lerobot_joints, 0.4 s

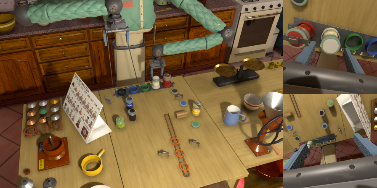R joints 96 53 -82 125 -80 98 -107, 613 -192 578, 0 0 -100, 0 -100 0, 110. L joints 50 47 -101 137 41 -84 98, 358 122 124, 0 0 -100, 6 -100 0, 67. Torso joints 941. Base. Camera 1899 -335 1297, -74 16 -65, 22 98 0
{"right_j1.pos": 95.7, "right_j2.pos": 52.9, "right_j3.pos": -81.8, "right_j4.pos": 125.1, "right_j5.pos": -80.1, "right_j6.pos": 98.4, "right_j7.pos": -106.9, "right_grip.pos": 100, "left_j1.pos": 49.7, "left_j2.pos": 47.5, "left_j3.pos": -100.7, "left_j4.pos": 136.9, "left_j5.pos": 41.1, "left_j6.pos": -84.5, "left_j7.pos": 98.4, "left_grip.pos": 61, "t1.pos": 940.8, "forward.pos": 0.0, "left.pos": 0.0, "turn_left.pos": 0.0}

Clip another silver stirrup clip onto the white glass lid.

{"right_j1.pos": 95.7, "right_j2.pos": 52.9, "right_j3.pos": -81.8, "right_j4.pos": 125.1, "right_j5.pos": -80.1, "right_j6.pos": 98.4, "right_j7.pos": -106.9, "right_grip.pos": 100, "left_j1.pos": 54.2, "left_j2.pos": 53.6, "left_j3.pos": -98.6, "left_j4.pos": 133.0, "left_j5.pos": 47.7, "left_j6.pos": -78.9, "left_j7.pos": 88.6, "left_grip.pos": 32, "t1.pos": 941.4, "forward.pos": -0.1, "left.pos": 0.0, "turn_left.pos": 0.0}
